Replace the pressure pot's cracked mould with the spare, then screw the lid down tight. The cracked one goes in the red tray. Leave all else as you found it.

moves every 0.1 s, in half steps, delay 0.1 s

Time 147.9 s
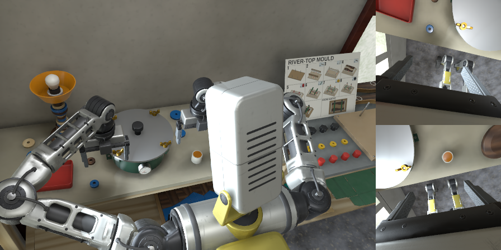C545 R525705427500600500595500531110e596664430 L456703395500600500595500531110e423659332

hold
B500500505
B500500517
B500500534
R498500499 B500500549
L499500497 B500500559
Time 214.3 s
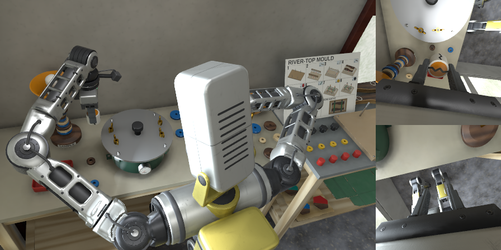C545 R548707418500600500595500531038e615665443 L438685424501600500522500402041e423652359

L390486456e482498447
L391492454e483508454
L395508455e483516461
L411540463
L433576474
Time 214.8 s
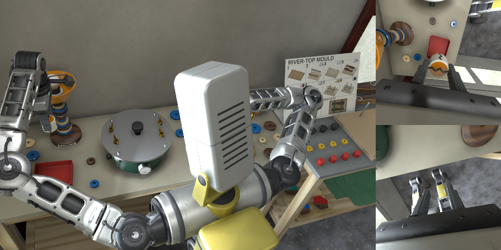C545 R548707418500600500595500531038e615665443 L408685412501600500522500402041e417654346

L460604485
L487616494
L500618500e488538479
L502618501e491536487
L500618500e491546496
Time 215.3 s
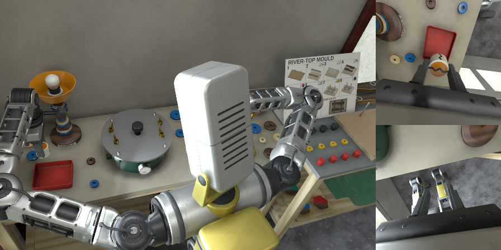C545 R548707418500600500595500531038e615665443 L401715409500600500522500402041e412666338

L500616500e494544495
L500604500e496532503
L502586501
L500560500
L500536500
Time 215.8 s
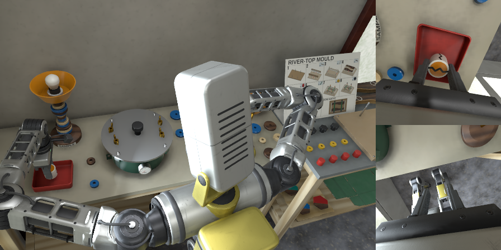C545 R548707418500600500595500531038e615665443 L401743409500600500522499402041e410676338

L500516500
hold
hold
L500500500500500500511
hold
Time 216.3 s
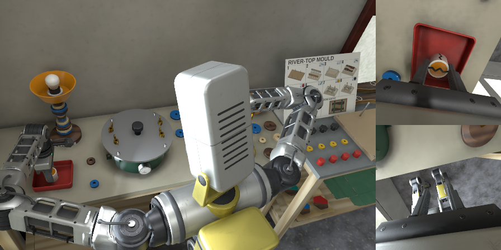C545 R548707418500600500595500531038e615665443 L401747409500600500522500402043e410678339

hold
hold
R494500504500500500508 L500494500
R458506522500498500500 L501470503
R422512542500496500500 L505442507502494501494
R404514551500494500500 L529430523500476500500
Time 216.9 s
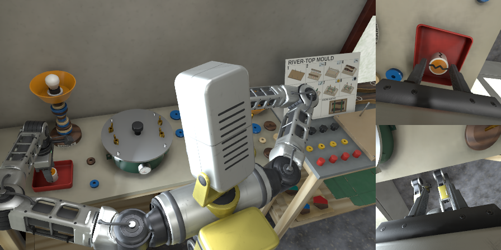C545 R542707422500600500595500532046e611665445 L401742409500600500523500403052e410677339

R404514551500494500500 L553430541498460499500
R404516551502494501500 L567434555500452500500e514464549
R401514552502492501500 L570438557500446500500
R402514550502492501500e418500504 L574444558500444500500
R404516551501494503500 L577452562500442500500
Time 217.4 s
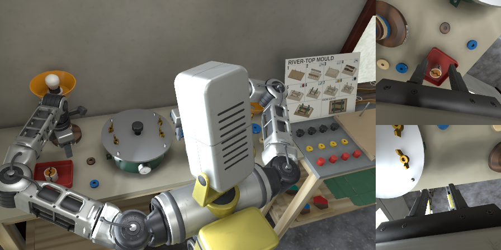C545 R515711436501600500592499538046e587667451 L417723422500600500560500420046e413669348

R408514551501494503500 L580462564500440500500
R418512545500494500500 L581470566501438498500
R449508526 L583480567501436498500e546480574
L582488564500438500500e552484572
L569492554500448500500e547488559
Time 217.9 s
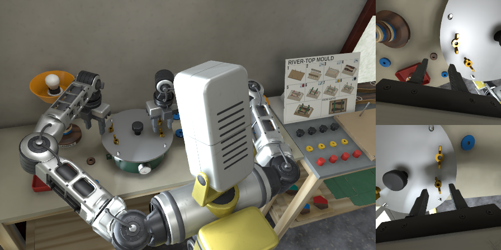C545 R496715446501600499591499542046e568668449 L437715438500600500592500461046e423663368

R500498500501500503500 L550498540500460500500
L525500521501478498500
hold
hold
hold
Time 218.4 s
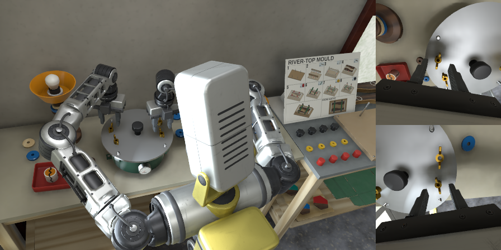C545 R496714446500600500591500542046e568668450 L449714447500600500600500491046e431661377

R500520500500496500500 L498522499
R500540500500494500500 L498540499
R500542500500496500500 L498542499499500502500
R500530500 L500530500
R500516500 L500516500
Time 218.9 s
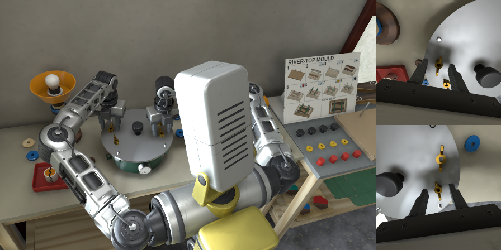C545 R496722446500600500589500545046e568671450 L448722447500600500600500491046e430664378

R500506500500500500460 L500506500500500500460
R500500500500500500460 L500500500500500500460
R500500500500500500467 L500498500500500500464
hold
R500496500 L500496500
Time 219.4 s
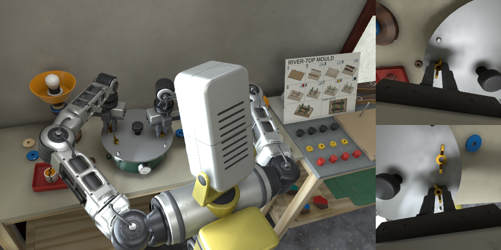C545 R496723446500600500589500545017e568672450 L449723447499600500600501491017e430665378

R500484500 L500484500
R502470496 L500470500501494498500
R507470477500494500500 L500468509500472500500
R514476458500488500500 L498474519500444500500e520482514
R520490445500484500500 L498486528500424500500e526486519
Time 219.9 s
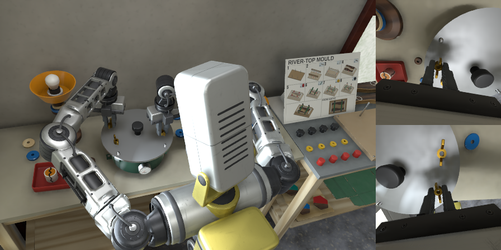C545 R497717442500600500588500548017e569670450 L448717449500600500600500506017e431663378

R521500443498484499500 L496498531500412500500e528496525
R513504464498490499500 L495504533500406500500e529502527
L495504533502404501500e529502527
L498504532502404501500
L497504530500412500500
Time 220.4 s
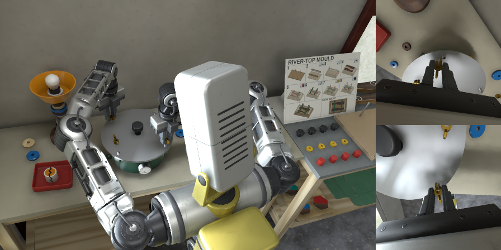C545 R501717433500600500583500556017e571669450 L447717457500600500567500574017e439662385

L498502519500446500500
L499500506
L500500500502498501500
hold
hold
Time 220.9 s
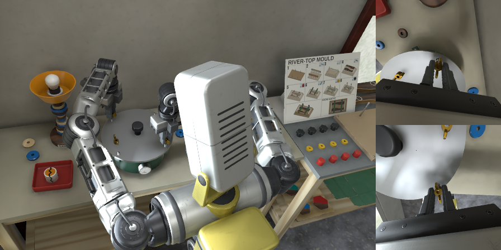C545 R500717433500600500583500556017e571669450 L447717461500600501530500595017e443664388

R500508500 L500508500
R498518499 L500518500
R498524499 L500524500
R500520500500506500500 L500520500500506500500
R500512500500544500500 L500512500500544500500
